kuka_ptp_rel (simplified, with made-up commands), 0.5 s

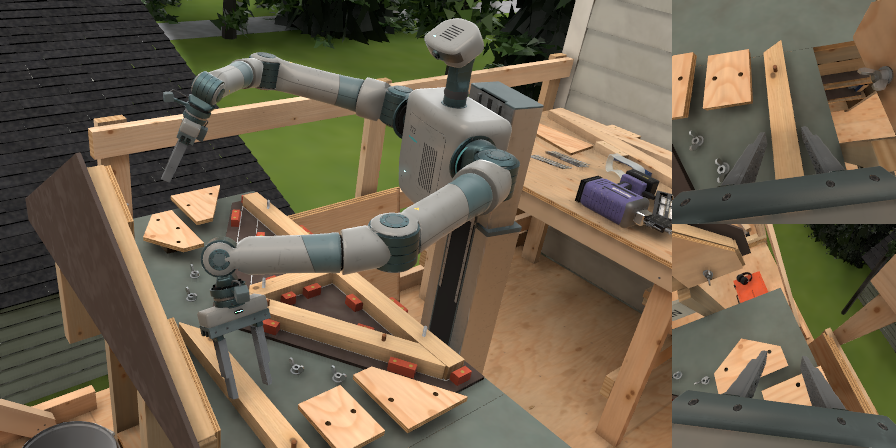R joints 97 42 -88 93 -105 81 70, 759 -269 161, 42 -2 -91, -30 -95 -12, 62. L joints 89 31 -93 50 -112 100 120, 762 473 52, -10 46 -88, 98 21 0, 64. Torso joints 672. Base. Camera 1085 1395 977, -40 -77 -49, -91 41 9

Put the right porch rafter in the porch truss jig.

R: PTP_REL {A1 0.01, A2 0.03, A3 0.00, A4 0.06, A5 -0.01, A6 0.00, A7 0.03}
L: PTP_REL {A1 -2.25, A2 -0.51, A3 -0.18, A4 -1.18, A5 -0.53, A6 -2.30, A7 0.37}
